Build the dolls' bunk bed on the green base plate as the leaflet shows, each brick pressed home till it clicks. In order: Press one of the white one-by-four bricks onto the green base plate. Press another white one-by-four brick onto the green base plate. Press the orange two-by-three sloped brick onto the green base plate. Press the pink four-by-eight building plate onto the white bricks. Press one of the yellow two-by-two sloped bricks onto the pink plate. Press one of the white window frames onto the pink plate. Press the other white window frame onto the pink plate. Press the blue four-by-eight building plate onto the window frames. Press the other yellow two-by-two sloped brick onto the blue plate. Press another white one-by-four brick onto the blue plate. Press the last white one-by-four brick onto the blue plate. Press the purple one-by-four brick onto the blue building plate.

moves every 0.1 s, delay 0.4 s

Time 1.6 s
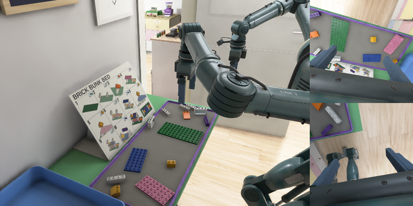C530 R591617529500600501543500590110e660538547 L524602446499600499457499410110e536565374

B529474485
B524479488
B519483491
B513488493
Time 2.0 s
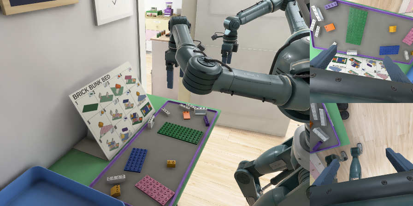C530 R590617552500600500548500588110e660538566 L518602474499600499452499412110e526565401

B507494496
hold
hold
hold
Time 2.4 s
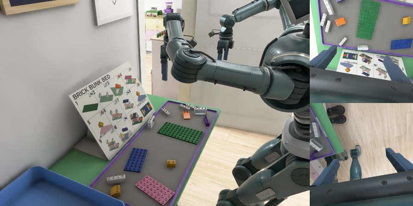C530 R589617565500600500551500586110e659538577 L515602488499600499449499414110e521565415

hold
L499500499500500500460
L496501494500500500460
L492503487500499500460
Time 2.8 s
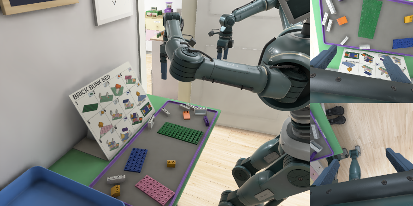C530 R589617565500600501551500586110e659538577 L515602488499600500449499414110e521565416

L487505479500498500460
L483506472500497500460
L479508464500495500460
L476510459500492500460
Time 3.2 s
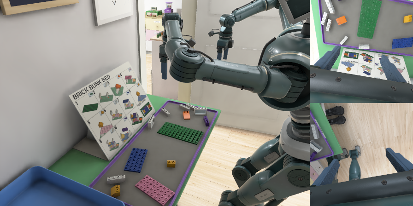C530 R589617565500600501551500586110e659538577 L513603486499600499450499414086e520565413

L473512456500490500467
L473513456500490500500
L474513456499490500500
L474514456499490500500
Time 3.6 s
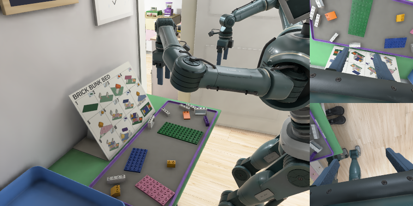C530 R589617565500600501551500586110e659538577 L504606471499600500457500410050e521569400

L474516457500489500500e510505473
L474518457500489500500
L474518458500490500500
L474520458500490500500
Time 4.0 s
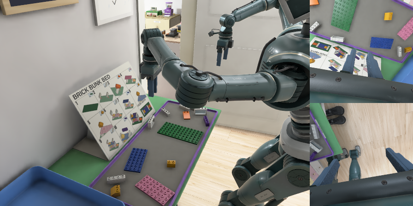C530 R589617565500600501551500586110e659538577 L493612453500600499470499405026e524573386

L475522459500489500500
L476524459499489501500
L477526461499490501500
L477528462500489500500
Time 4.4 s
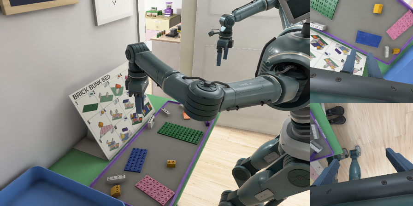C530 R589617565500600501551500586110e659538577 L481620435500600500486500401026e528576377

L478532464500489500500
L479536465500490501500
L483538471500491501500
L486540476500492500500
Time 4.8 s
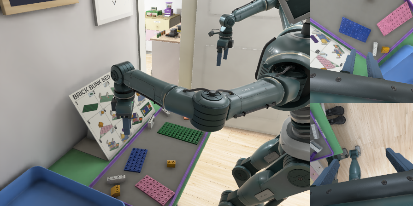C530 R589617565500600501551500586110e659538577 L471631418500600500502500400026e531579373

L490539483500494500500
L493535490
L497527495
L499519498
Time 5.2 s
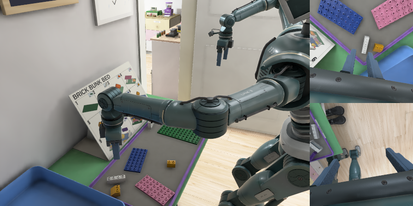C530 R589617565500600501551500586110e659538577 L463647405501600500516500401026e530585373

L499510499
hold
hold
hold
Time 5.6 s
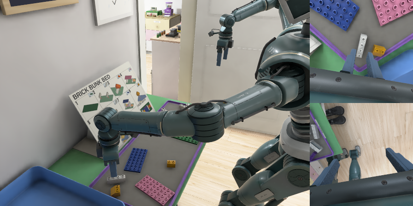C530 R589617565500600501551500586110e659538577 L461659402500600500518500402026e530589375

hold
L503507502500499500500
L505514503e500499500
L503517502e498502503
L501516501
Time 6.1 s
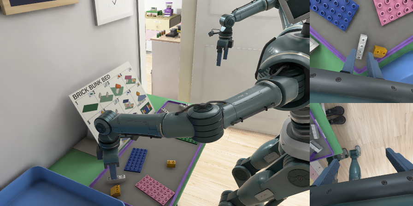C530 R589617565500600501551500586110e659538577 L461660402500600500518500402026e529589375

L501511500
hold
hold
L500500500499500500482
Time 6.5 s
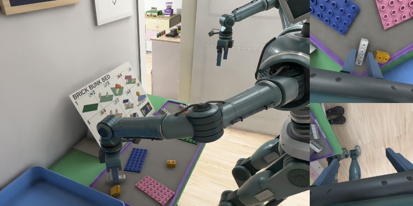C530 R589617565500600501551500586110e659538577 L462667403500600500519500402026e529590376

hold
L500500500500500500500
hold
hold
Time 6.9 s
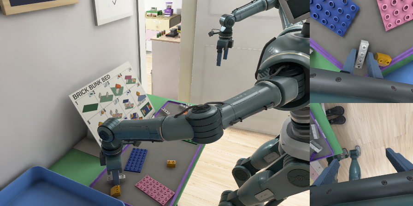C530 R589617565500600501551500586110e659538577 L463668403500600500519500402019e529591376

hold
L500493500
L500485501
L505479505
L513478511500498500500
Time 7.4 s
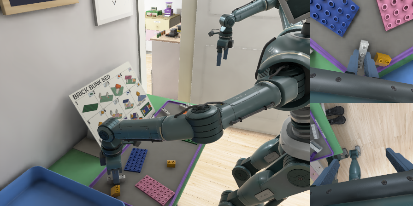C530 R589617565500600501551500586110e659538577 L463668403500600500519500402014e529591376

L524482520500495500500
L534487527500491500500
L539492531500488499500
L540494533500485499500
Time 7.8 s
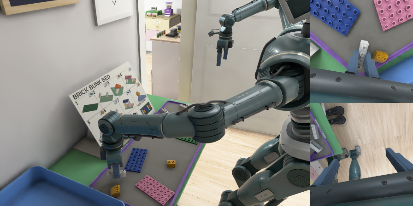C530 R589617565500600501551500586110e659538577 L465660405500600500520500402014e531588373

L541496534501484499500
L540497533501484499500
L541498533500484499500
L541499533500484500500
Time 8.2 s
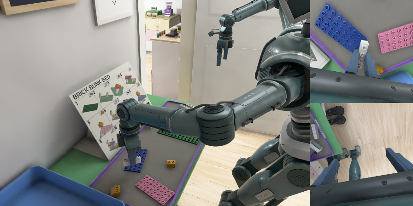C530 R589617565500600501551500586110e659538577 L481656418500600499536499407014e534585367

L541500533500484499500e495499506
L541501533500484499500e492501511
L541501534500484499500e490502514
L541502533500484499500
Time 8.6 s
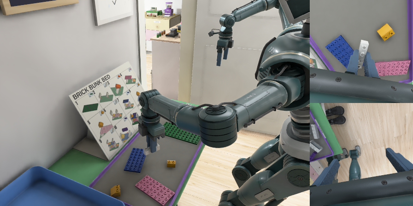C530 R589617565500600501551500586110e659538577 L499655432500600500557500418014e535586367

L540503533501484500500
L540504532501484500500
L540505533500485500500
L538507531500487499500
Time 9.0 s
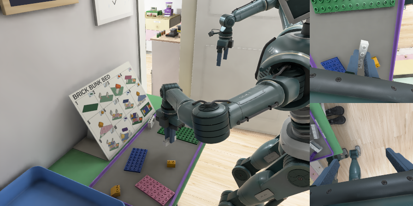C530 R589617565500600501551500586110e659538577 L516655446501600499574499433014e530587373

L533509527500492499500
L528510522500496499500e491507526
L518512514500498500500
L509512508
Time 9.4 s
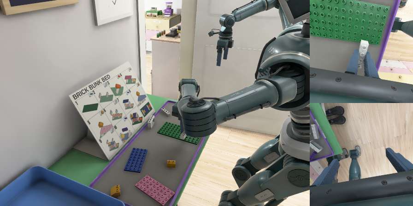C530 R589617565500600501551500586110e659538577 L533657459500600500587500450014e525591385

L504509503
hold
hold
hold
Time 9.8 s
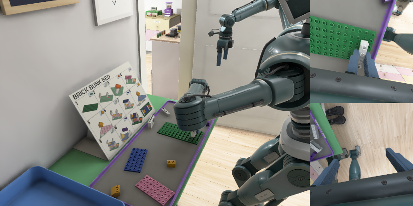C530 R589617565500600501551500586110e659538577 L542662466501600500589499454014e523594394

hold
L499503500
L499506500
L500505500
hold
L500500500
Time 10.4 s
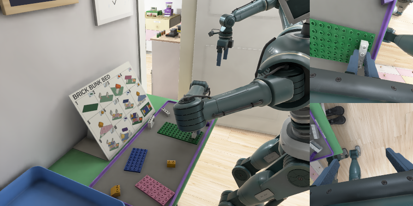C530 R589617565500600501551500586110e659538577 L542663466501600500589499454014e523595394

hold
hold
L500502500
L500503500
hold
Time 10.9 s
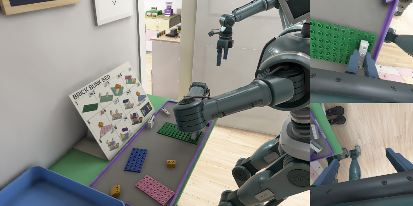C530 R589617565500600501551500586110e659538577 L542665466501600500589499454014e523596394

hold
hold
L501500500
hold
L500500500
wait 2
L500501500
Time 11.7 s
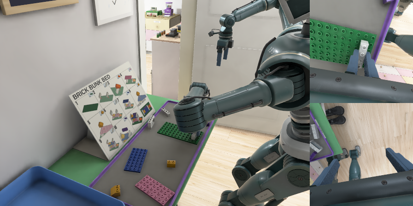C530 R589617565500600501551500586110e659538577 L542665466501600500589499454014e523596394

L500502500
L500502500
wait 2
L500505500
L500509500
L500511500
L500512500
hold
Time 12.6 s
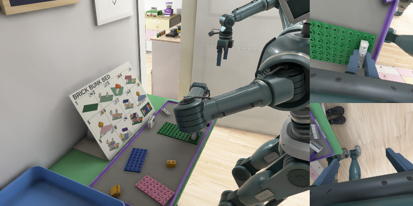C530 R589617565500600501551500586110e659538577 L542666466501600500589499454014e523596394

L500513499
hold
hold
L500507499
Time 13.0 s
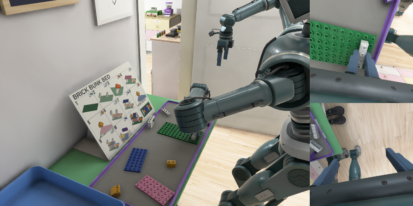C530 R589617565500600501551500586110e659538577 L542666466500600500589500454014e523596395

L500502499500500499510
L500500500
hold
hold
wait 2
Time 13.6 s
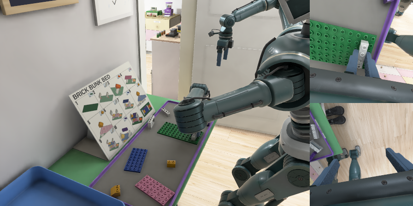C530 R589617565500600501551500586110e659538577 L542666466500600500589500454024e523597394

L500492500
L499484501500499500500
L494480509500497500500
L488481518500493500500
L484487525500488500500
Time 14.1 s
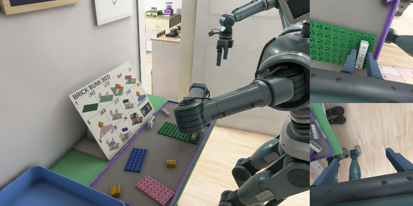C530 R589617565500600501551500586110e659538577 L542666466501600500589499454024e523596394

L482492528500484500500
L482496528500482500500
L482497528500481500500
L483498528500481500500
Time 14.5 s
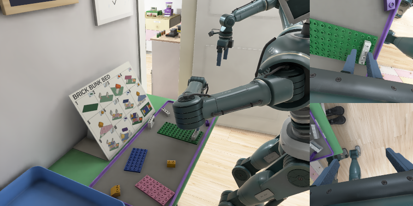C530 R589617565500600501551500586110e659538577 L539658471501600500592500460024e521593399

L482499528500481500500
L482500528500481500500
L482501527500481501500
L482501528500481501500
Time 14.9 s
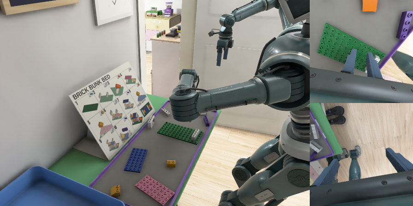C530 R589617565500600501551500586110e659538577 L531656483501600500599499486024e520594410

L482501528500482500500
L483502528500482500500
L482503528500482501500
L482505528500484501500
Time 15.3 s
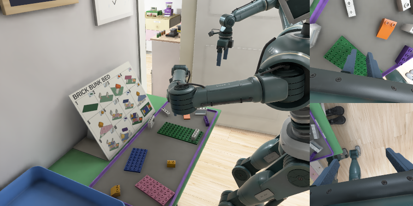C530 R589617565500600501551500586110e659538577 L524656495501600500599499515024e521595422

L482507527500487500500
L486509521500493500500
L491509514
L495506507
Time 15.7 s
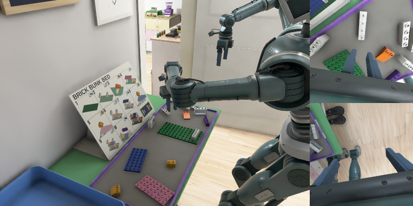C530 R589617565500600501551499586110e659538577 L516657508500600500591500541024e523596435

hold
hold
hold
L500507501
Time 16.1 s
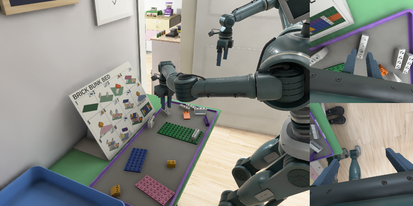C530 R589617565500600501551500586110e659538577 L511660516501600500587499549024e527597443

L501514501501500501500
L501517501
L500515500500500500500
L500510500
